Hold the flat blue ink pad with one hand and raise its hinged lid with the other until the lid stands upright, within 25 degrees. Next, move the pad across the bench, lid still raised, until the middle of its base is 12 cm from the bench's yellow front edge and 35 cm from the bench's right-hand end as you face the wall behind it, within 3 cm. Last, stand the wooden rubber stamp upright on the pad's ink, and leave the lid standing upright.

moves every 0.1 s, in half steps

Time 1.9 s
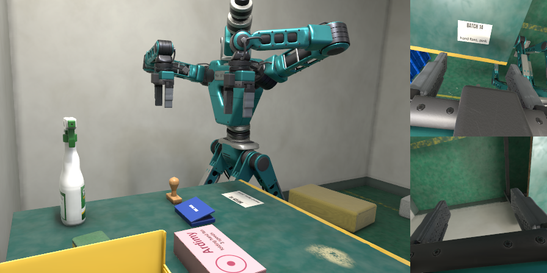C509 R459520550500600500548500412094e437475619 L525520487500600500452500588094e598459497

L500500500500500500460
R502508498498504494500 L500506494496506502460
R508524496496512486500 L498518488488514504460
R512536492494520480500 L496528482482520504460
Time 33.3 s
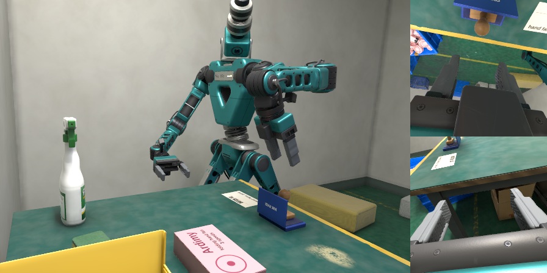C509 R475585532547521414412500452092e465552648 L555545447538590521452500588058e587489486

done
